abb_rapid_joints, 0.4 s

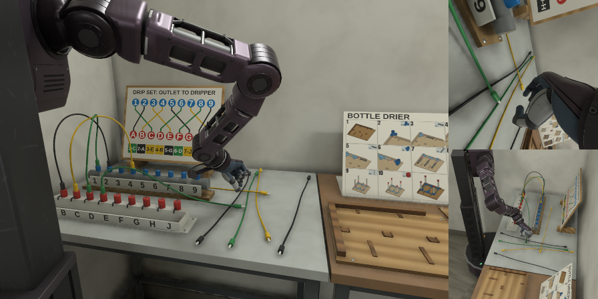R joints 35 76 -92 109 -3 -68 81, 335 -439 66, -11 -55 -83, 98 -20 0, 12, tips 14 22 91, 14 56 92, 5 37 63, -8 34 56, -17 33 50. Torso joints 791. Base. Camera -485 -382 420, 96 -1 -27, -1 -100 -1
MoveAbsJ [35.1,75.5,-91.5,109.4,-2.8,-67.8,81.2], vmax, fine, tool0;
g_MoveTo 11.8;
Set_thumb [14.2,22.1,90.8];
Set_index [14.4,56.4,91.5];
Set_middle [5.2,36.6,62.8];
Set_ring [-7.9,33.7,55.9];
Set_little [-17.5,33.2,49.7];
Set_torso [791.0];
Set_base [0.0,0.0,0.0];

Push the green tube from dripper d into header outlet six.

MoveAbsJ [33.0,72.4,-91.8,104.9,-5.4,-66.6,84.1], vmax, fine, tool0;
g_MoveTo 11.6;
Set_thumb [14.2,22.0,90.8];
Set_index [14.5,56.0,91.2];
Set_middle [5.2,36.7,62.9];
Set_ring [-8.3,33.8,56.3];
Set_little [-18.0,33.2,48.8];
